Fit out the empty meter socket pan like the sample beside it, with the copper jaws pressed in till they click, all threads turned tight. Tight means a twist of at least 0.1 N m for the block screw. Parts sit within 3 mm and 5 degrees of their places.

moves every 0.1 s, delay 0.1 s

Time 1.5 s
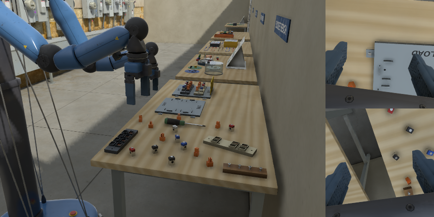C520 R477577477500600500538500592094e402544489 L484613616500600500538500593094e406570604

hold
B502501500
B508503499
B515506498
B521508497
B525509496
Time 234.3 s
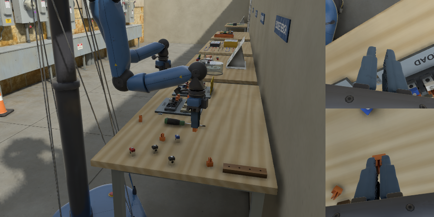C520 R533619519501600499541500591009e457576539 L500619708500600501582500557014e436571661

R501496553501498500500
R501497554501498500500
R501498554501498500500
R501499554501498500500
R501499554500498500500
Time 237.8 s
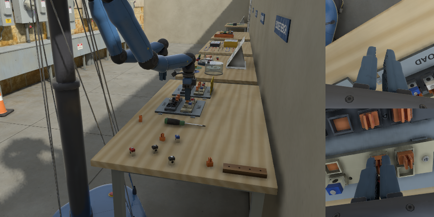C520 R535630637501600500526500597009e482561579 L499619708500600501582499557014e436571661

R500517499
R500508499
R500499499
R500497500
R500497500500500500500
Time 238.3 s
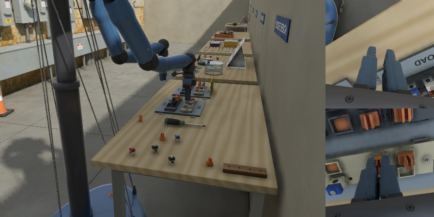C520 R535630637500600500526500597009e481562578 L500620709500600501582500557014e436571661

R500497500
hold
R500497500500500500511
hold
hold
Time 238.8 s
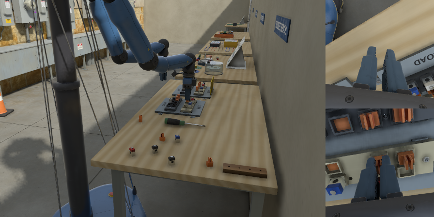C520 R535630637500600500526500597009e481562578 L500619708500600501582500557014e436571661

hold
hold
hold
R499499500
R500491500
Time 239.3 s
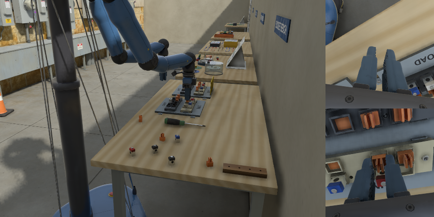C520 R535629637500600500526500597020e481562578 L500619708500600501582500557014e436571661

R498482498
R489482490
R478488480500499500512
R469493472500497500500
R464496468500497500500
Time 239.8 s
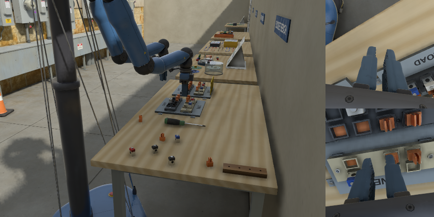C520 R529622631501600500525500597022e476566573 L500619708500600501582500557014e436571661

R462498467500497500500
R462499466500497501500
R462500466499497501500
R462500467499497500500
R462500467500497500500
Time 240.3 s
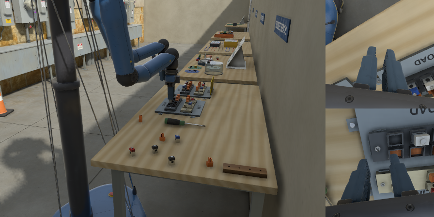C520 R508620613501600500519500598032e459575555 L500619708500600501582500557014e436571661

R462501466500497500500
R462502466500497501500
R463502467500497501500
R463504467499497500500
R463506467499497500500
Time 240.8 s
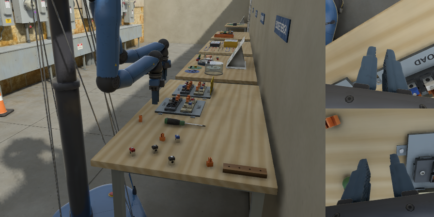C520 R487621595501600501514499599032e441575533 L500619708500600501582500557014e436571661

R465509469500497501500
R468512471500497501500
R477514479500497500500
R487514488
R494509495
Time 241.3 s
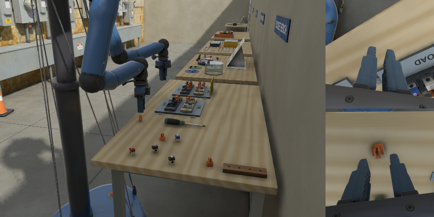C520 R472626581501600500509500600032e430569513 L500619708500600501582500557014e436571661

hold
hold
hold
R501510502500498500500
R501519503500496500500
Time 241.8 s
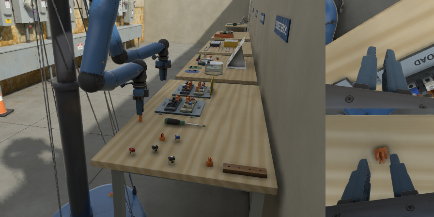C520 R470629580500600500508500600032e429568511 L500619708500600501582500557014e436571661

R500517502
R500511501
hold
hold
R500500499500500500468
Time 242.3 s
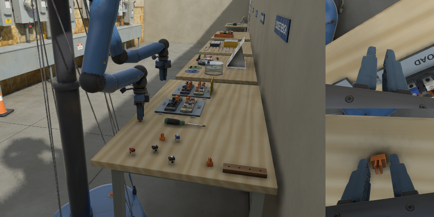C520 R471636580500600500505500600032e430569512 L500619708500600501582500557014e436571661

R500500499
hold
hold
hold
hold
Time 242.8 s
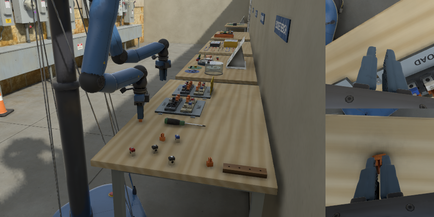C520 R471636580500600500505500600010e430569512 L500619708500600501582500557014e436571661

hold
hold
R500487500
R502473502
R511467507500502500500
R522467514500503500500
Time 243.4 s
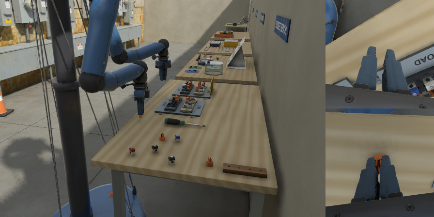C520 R472628581500600500505500600009e430569512 L500619708500600501582500557014e436571661

R533473521499504501500
R540482526499504500500
R544490528500505500500
R545494528500505500500
R544496528500505499500
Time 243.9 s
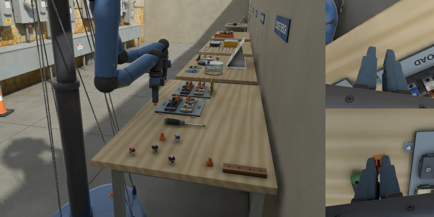C520 R492618594499600500513500599009e439575532 L500619708500600501582500557014e436571661

R544498528500505499500
R544500528500504500500
R544500528500504500500
R544501528501505499500
R542502527501505499500
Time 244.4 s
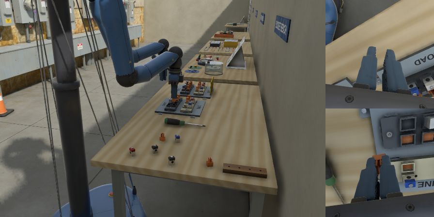C520 R517618609499600499522501598009e459575553 L500619708500600501582500557014e436571661

R534506522
R523510515500501499500
R511516507500501499500
R502518502
R499512499
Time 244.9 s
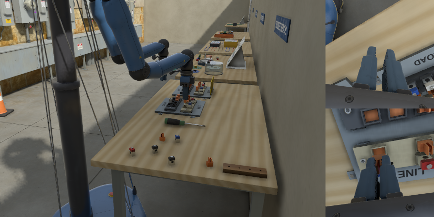C520 R530624618500600499526501596009e472570564 L500619708500600501582500557014e436571661

R499504499
hold
hold
R499503500
R499507500
R499508500
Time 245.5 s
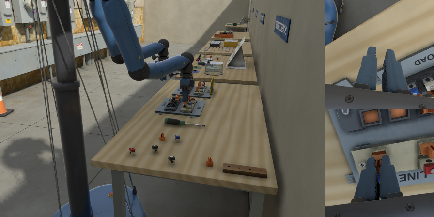C520 R530626618500600500526500596009e471570563 L500619708500600501582500557014e436571661

R500507500
R500509500
R500512500
R499514500
R500518500
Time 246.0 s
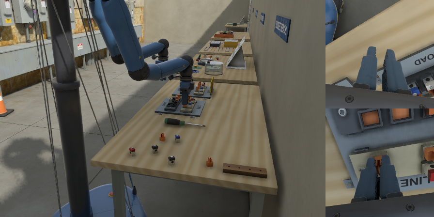C520 R530630617500600500526500596009e471570564 L500619708500600501582500557014e436571661

R500518500500500501500
R500517500
R499508500
R499499500
R499497500
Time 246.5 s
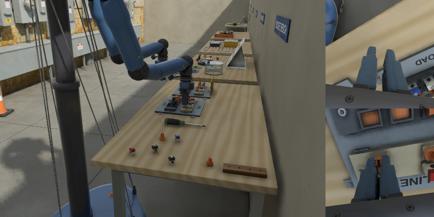C520 R530630617501600500526500596009e471570564 L499619708500600501582499557014e436571661

hold
hold
hold
R500497500501500500511
hold
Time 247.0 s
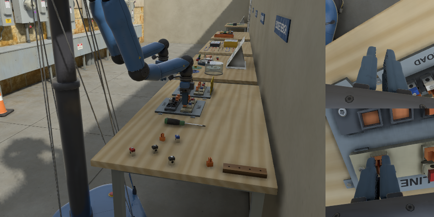C520 R530630617500600500526500597009e471571563 L500619708500600501582500557014e436571661

hold
hold
R499498499
R499490499
R500481496500500501512
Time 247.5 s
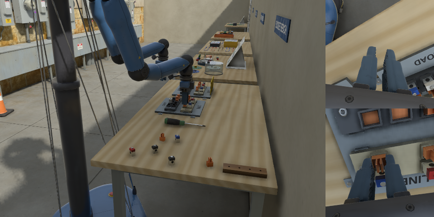C520 R530629617500600501526499597020e471571563 L500619708500600501582500557014e436571661

R502483482500503500500
R503490466499507500500
R503494454499510500500
R504496448500512500500
R504498446500512500500
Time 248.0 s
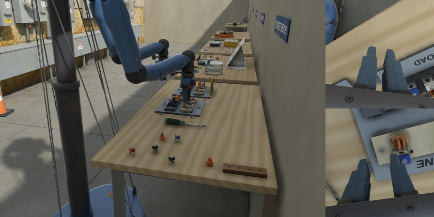C520 R531622604500600500535500594032e467573557 L500619708500600501582500557014e436571661

R505498446500512500500
R505499447499512500500
R505499447499512500500
R505499446499512500500
R505500446499512500500
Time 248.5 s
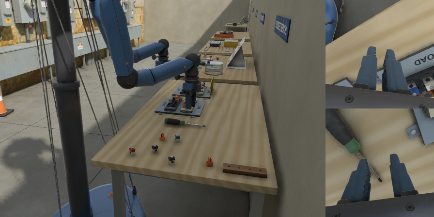C520 R533621575500600501556499583032e460575547 L500619708500600501582500557014e436571661

R505500446499512500500
R505500446500512500500
R505500446500512500500
R505500446499512500500
R505501445499512500500
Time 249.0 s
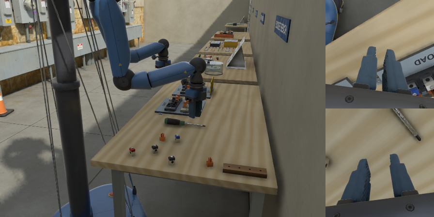C520 R536621548500600501572499570032e457576542 L500619708500600501582500557014e436571661

R506501445499512500500
R506501446499512500500
R506501446499512500500
R506502445499512500500
R505503445499511500500
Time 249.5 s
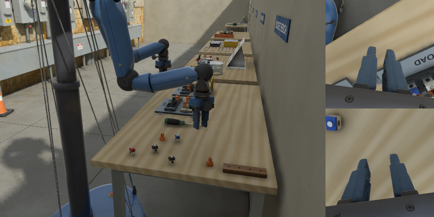C520 R538621518500600501586500552032e463575538 L500619708500600501582500557014e436571661

R505504446499512500500
R506505446499512500500
R506507447499512500500
R505510451499511500500
R504512463499508500500
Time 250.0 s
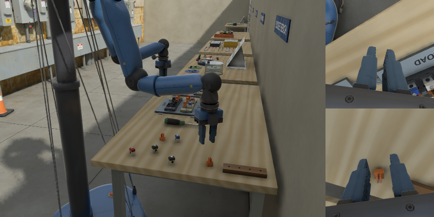C520 R541623489500600501595500531032e473571527 L500619708500600501582500557014e436571661

R503513477499506500500
R501508490
hold
hold
hold
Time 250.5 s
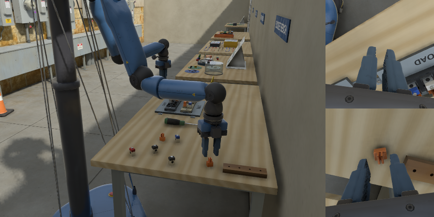C520 R542629474500600500598500519032e477569521 L500619708500600501582500557014e436571661

R501510500500502499500
R501519499500504499500
R500517499
R500510500
R500505500
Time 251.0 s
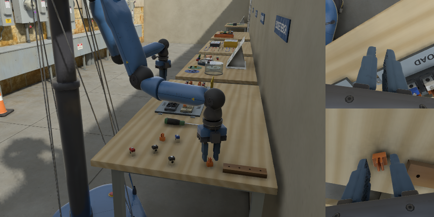C520 R542635474500600500599500516032e477569521 L500619708500600501582500557014e436571661

hold
hold
R500500500500500500468
R500500500
hold
hold
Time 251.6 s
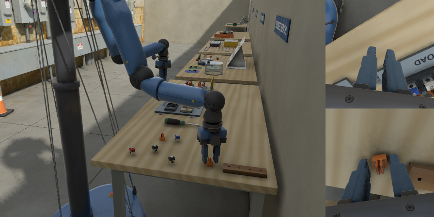C520 R542636474500600500599500516032e478568521 L500619708500600501582500557014e436571661

hold
hold
hold
hold
R500487501
R499474504500499500500
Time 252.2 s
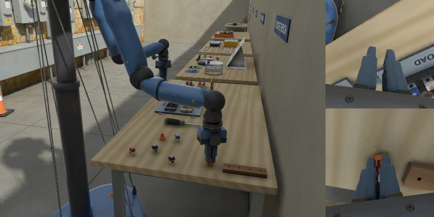C520 R542635474500600500599500516009e478568521 L500619708500600501582500557014e436571661

R497471515500496500500
R495474529500493500500
R493479542500490501500
R492484549500489501500
R491489552501488500500
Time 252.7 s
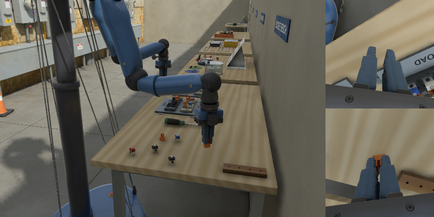C520 R540622489500600499596500528009e472572527 L500619708500600501582500557014e436571661

R491492554501488500500
R491494554501489500500
R491496554501489500500
R491497554501488500500
R492498555500488500500
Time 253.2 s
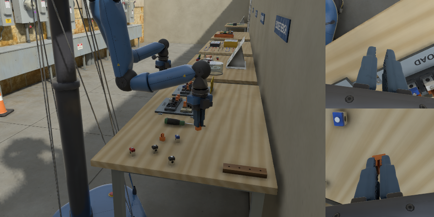C520 R535618518500600500588500548009e460575538 L500619708500600501582500557014e436571661

R492498555500489500500
R491499555501489500500
R491499555501488500500
R491500555501488501500
R492500554501489501500
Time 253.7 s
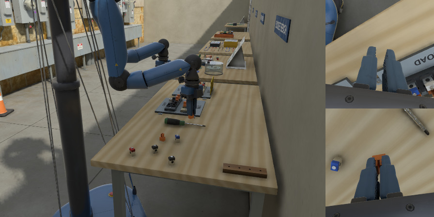C520 R530617548501600499575500566009e453576542 L500619708500600501582500557014e436571661

R492501555501489500500
R492500555501488500500
R491500555501488500500
R491500555501488500500
R492501555501489500500
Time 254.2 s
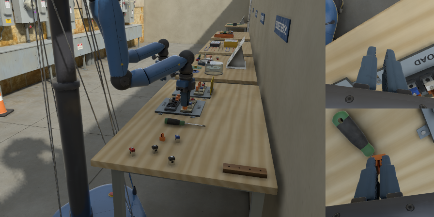C520 R526617578500600500558500581009e454576545 L500619708500600501582500557014e436571661

R492501555501489500500
R492501555500488501500
R492501556500488500500
R492501556501489500500
R491502556501489500500
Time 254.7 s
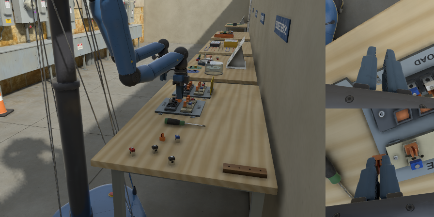C520 R521618608500600499539500592009e462574554 L500619708500600501582500557014e436571661

R492503553501489500500
R493505544501492500500
R495509533
R498515518501499500500
R500519505
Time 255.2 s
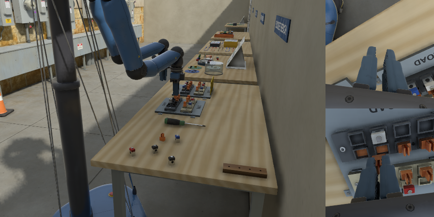C520 R518621631500600500527500596009e468570567 L500619708500600501582500557014e436571661

R500513500
hold
hold
hold
R500503500
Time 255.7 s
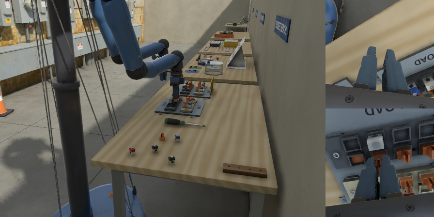C520 R518626631500600501526499596009e468570568 L500619708500600501582500557014e436571661

R500506500499500500500
R500507500
R500507500
R500509500
R500511500
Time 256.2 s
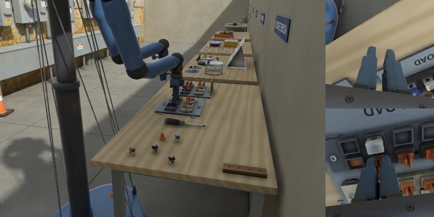C520 R518630631500600500526500596009e468570568 L500619708500600501582500557014e436571661

R500513500
R500517500
R500518500
R500516500
R500508500
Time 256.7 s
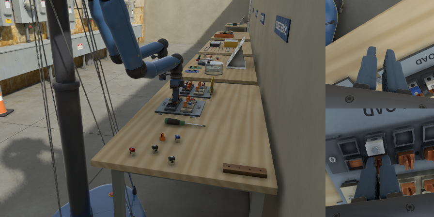C520 R518630631501600500526500596009e469569569 L499619708500600501582499557014e436571661

R500499500
R499497500
hold
hold
hold
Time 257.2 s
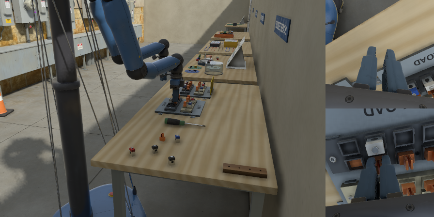C520 R518630631500600500526500596009e468570568 L500619708500600501582500557014e436571661

R500497501500500501511
hold
hold
hold
R499499499
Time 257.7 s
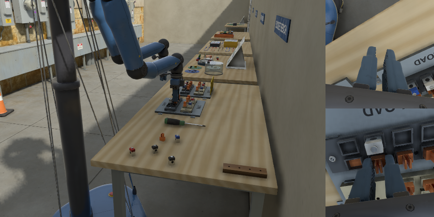C520 R518629631500600500526500596020e468570568 L500619708500600501582500557014e436571661

hold
R500498499
R500489499
R499481496500499500518
R499482482500498500500
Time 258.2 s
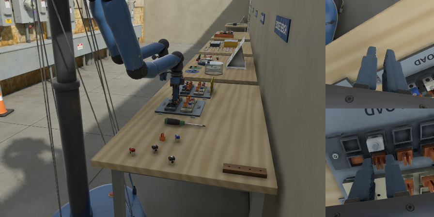C520 R518626631500600500526500597020e468570568 L500619708500600501582500557014e436571661

R499488466500496500500
R499494453500495500500
R499496447500494500500
R498498445500493500500
R498499446499493500500
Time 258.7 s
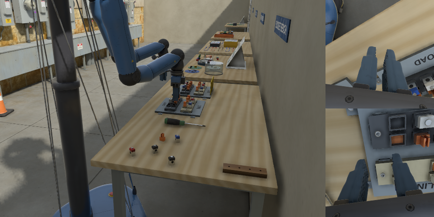C520 R517621609500600501517499598038e461574556 L500619708500600501582500557014e436571661

R499499446499494500500
R499499446499494500500
R499500446499493500500
R499501446500493500500
R499501445500494499500
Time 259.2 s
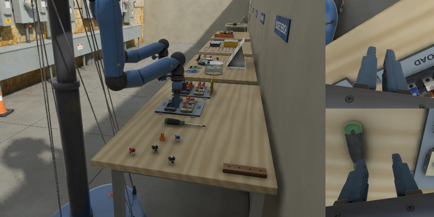C520 R516620579500600500504500600038e448576542 L500619708500600501582500557014e436571661

R499501445499494499500
R499502446499493500500
R499503446499493500500
R500504445499493500500
R500505445499494500500
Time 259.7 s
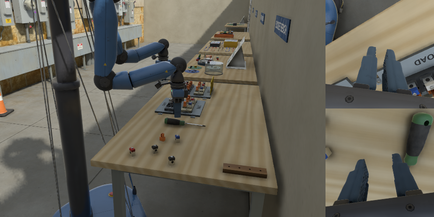C520 R515621549500600501492499600038e437575541 L500619708500600501582500557014e436571661

R499509447498494500500
R499512450498494500500
R500515463499495500500
R500515477499496500500
R501510489
